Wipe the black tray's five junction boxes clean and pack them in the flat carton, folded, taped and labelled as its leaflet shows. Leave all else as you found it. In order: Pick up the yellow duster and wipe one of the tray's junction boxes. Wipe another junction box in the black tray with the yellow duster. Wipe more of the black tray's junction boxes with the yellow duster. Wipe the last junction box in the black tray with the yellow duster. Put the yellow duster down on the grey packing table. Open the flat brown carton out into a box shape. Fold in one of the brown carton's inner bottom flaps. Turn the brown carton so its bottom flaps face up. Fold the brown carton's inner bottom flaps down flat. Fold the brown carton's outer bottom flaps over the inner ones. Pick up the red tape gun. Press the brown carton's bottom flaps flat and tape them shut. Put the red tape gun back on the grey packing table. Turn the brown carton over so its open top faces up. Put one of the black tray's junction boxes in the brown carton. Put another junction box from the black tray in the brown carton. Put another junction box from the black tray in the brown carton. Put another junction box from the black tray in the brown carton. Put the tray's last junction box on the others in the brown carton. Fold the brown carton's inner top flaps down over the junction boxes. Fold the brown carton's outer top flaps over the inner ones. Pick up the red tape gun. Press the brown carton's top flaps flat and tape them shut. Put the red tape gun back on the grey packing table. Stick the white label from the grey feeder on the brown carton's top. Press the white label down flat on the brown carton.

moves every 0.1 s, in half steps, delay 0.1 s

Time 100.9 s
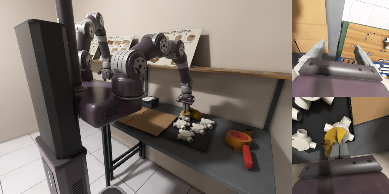C517 R574598479516597520423500564007e532493431 L423569519500600500423500564094e417452483

R501508498
R499506497
R499502497
hold
hold
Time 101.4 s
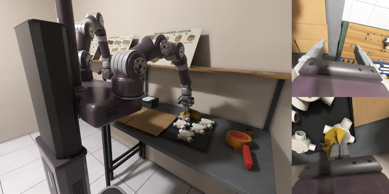C517 R574601479516597520423500564007e532495431 L423569519500600500423500564094e417452483

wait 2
R491500486
R484500475
R498500471
R519500477
R530498501
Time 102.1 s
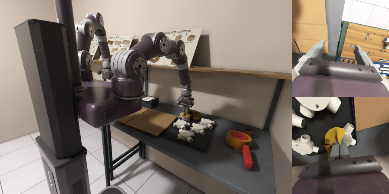C517 R573601475517597520423500564007e533493430 L423569519500600500423500564094e417452483

R528500522
R510500536
R490498537
R473498526
R462498511
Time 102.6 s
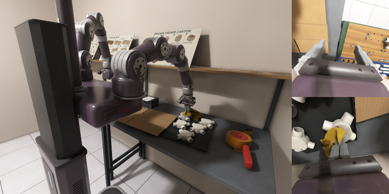C517 R576601482516597520423500564007e533498431 L423569519500600500423500564094e417452483

R462498488
R468498471e496470500 Le502502501
R489498462
R509500459
R527500470
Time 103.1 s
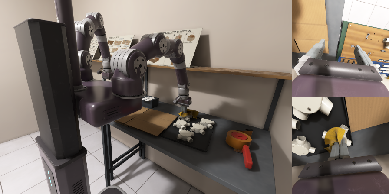C517 R569601477517597520423500564007e531492432 L423569519500600500423500564094e417452483

R537498486
R538498508
R529498524
R510498534
R493500536
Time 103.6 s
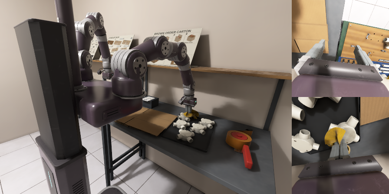C517 R577601478516597520423500564007e535495430 L423569519500600500423500564094e417452483

R489498524
hold
hold
hold
hold
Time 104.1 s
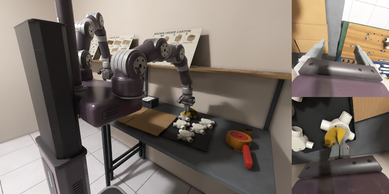C517 R576601482516597520423500564007e533498432 L423569519500600500423500564094e417452483

R479500505
R460502508
R456500492
R466500472
R488500459
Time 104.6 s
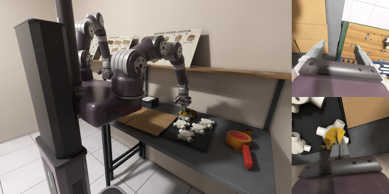C517 R569601482517597520423500564007e530495434 L423569519500600500423500564094e417452483

R510500457
R529500468
R540500485
R538500508
R530498527
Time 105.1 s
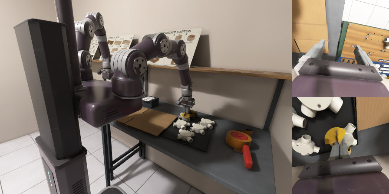C517 R574601475516597520423500564007e534493430 L423569519500600500423500564094e417452483

R512498537
R489498539
R470498527
R459498512
R459498489
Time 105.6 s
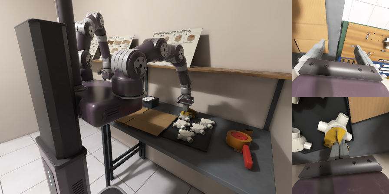C517 R573601483516597520423500564007e532498433 L423569519500600500423500564094e417452483

R469498469
R489500457
R510500457
R529498470
R540500485
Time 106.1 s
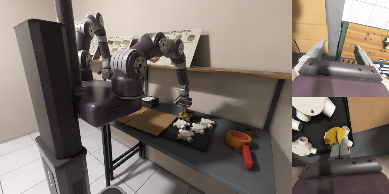C517 R570601476517597520423500563007e531492431 L423569519500600500423500564094e417452483

R538500508
R530498527
R510498536
R489498539
R472498528
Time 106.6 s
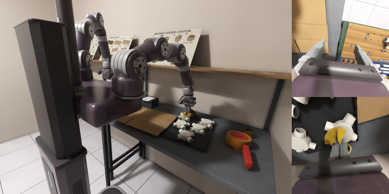C517 R576601481516597520423500564007e534497431 L423569519500600500423500564094e417452483

R460500510
R459498489
R466498472
R481500476
hold
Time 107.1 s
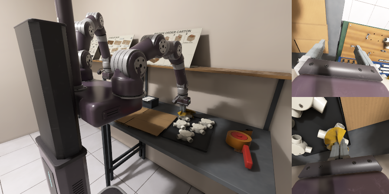C517 R567601480517597520423500564007e530494433 L423569519500600500423500564094e417452483

hold
hold
hold
R499460508501500498500
R498428523503500497500
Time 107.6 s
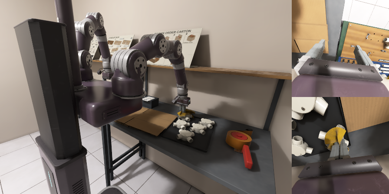C517 R567601480516597520423500564007e530493433 L423569519500600500423500564094e417452483

R495438552509500493500
R493470581513500488500
R493490596516500487500
R492496598516500487500
R492504587515500489500
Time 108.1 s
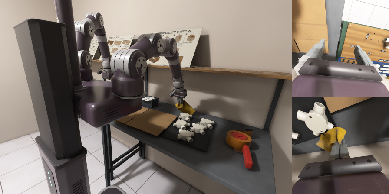C517 R566590499525592529423500564007e524490437 L423569519500600500423500564094e417452483

R492510570514500491500
R495508541
hold
hold
R500498496503498499500
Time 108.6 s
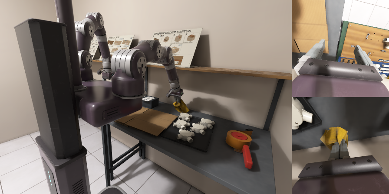C517 R565592512529589536423500564007e520500442 L423569519500600500423500564094e417452483

hold
hold
hold
hold
R493508502
R484520502
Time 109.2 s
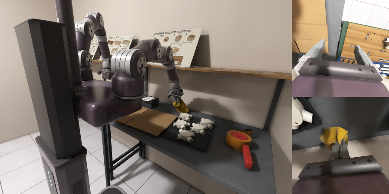C517 R565592512530588537423500563007e520499442 L423569519500600500423500564094e417452483

R475532503
R472536506
R470540506
R471538504
R473532503
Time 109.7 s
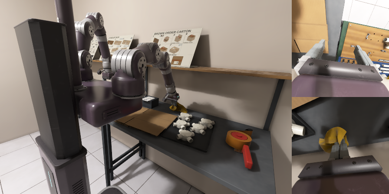C517 R558602514530588536423500563007e517506444 L423569519500600500423500564094e417452483

R480524503
R489512500
hold
R499498497
hold
R499498497500500500540
R501498496500500500540
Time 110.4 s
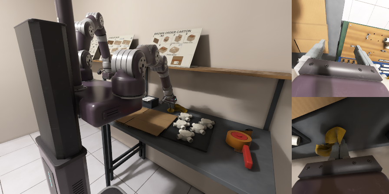C517 R554607515530588537423500563007e515511445 L423569519500600500423500564094e417452483

R501498496500500500540
R499498497500502500525
R499498497
hold
hold
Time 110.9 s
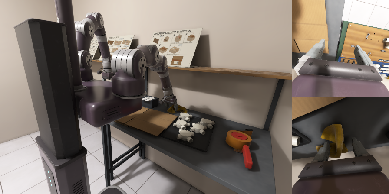C517 R554607515530588536423500564070e515512445 L423569519500600500423500564094e417452483

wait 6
R501498496
hold
hold
hold
R486470491501498503500
R472446478500496504500
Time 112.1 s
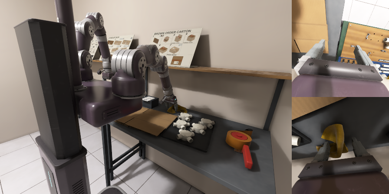C517 R554606514530588536423500564070e515512445 L423569519500600500423500564094e417452483

R466438450497498507500
R462450419491502512500
R467478397485506518500
R470508383479508522500
R469522381476508523500
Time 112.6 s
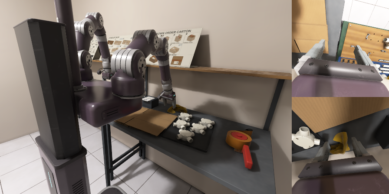C517 R545596496521593530424496565070e514489440 L423569519500600500423500564094e417452483

R473520387481510523500
R491510413494510510500
R515496450512510496500
R540476513531506480500
R555458558543500472500
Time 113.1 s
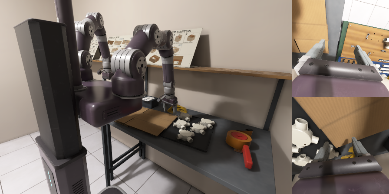C517 R544598476516595526430492571070e519482434 L423569519500600500423500564094e417452483

R544464525528486472500
R519484469507476477500
R497500437492476486500
R485508434485480494500
R488506459488488498500
